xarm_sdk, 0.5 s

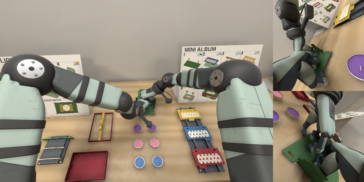R 540 -52 -2, 1 3 -100, 5 100 3, 0, tips 14 34 90, 16 41 90, 6 38 53, -9 36 47. L 479 -39 5, 10 -6 -99, -88 47 -12, 16, tips 13 -19 90, 14 -60 92, 5 -37 63, -9 -34 55. Base. Head 0 46. Camera 133 0 526, 69 0 -72, 0 -100 0
right.set_servo_cartesian([540.2, -51.8, -2.4, 178.3, 0.3, 177.1])
right.set_gripper_position(0)
right.move_thumb(14.3, 34.0, 89.6)
right.move_index(16.5, 41.4, 90.5)
right.move_middle(5.6, 37.6, 53.0)
right.move_ring(-8.6, 35.9, 47.4)
left.set_servo_cartesian([479.0, -39.5, 5.0, -173.1, -0.2, -118.0])
left.set_gripper_position(173)
left.move_thumb(13.1, -19.0, 90.3)
left.move_index(14.2, -59.5, 91.8)
left.move_middle(5.3, -36.6, 62.6)
left.move_ring(-8.6, -33.7, 55.4)
base.move(0.0, 0.0, 0.0)
head.move(0.0, 45.9)

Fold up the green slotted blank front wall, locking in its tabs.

right.set_servo_cartesian([537.9, -52.3, -8.1, 178.6, -0.1, 177.1])
right.move_thumb(17.5, 49.0, 79.6)
right.move_index(19.4, 26.8, 79.8)
right.move_middle(5.5, 37.7, 52.9)
right.move_ring(-8.5, 36.0, 47.7)
left.set_servo_cartesian([487.0, -39.2, 15.0, -172.8, -0.1, -118.5])
left.set_gripper_position(19)
left.move_thumb(12.8, -25.8, 88.4)
left.move_index(14.0, -59.7, 91.3)
left.move_middle(5.4, -36.6, 62.8)
left.move_ring(-7.8, -33.7, 55.5)
base.move(0.1, 0.1, 0.0)
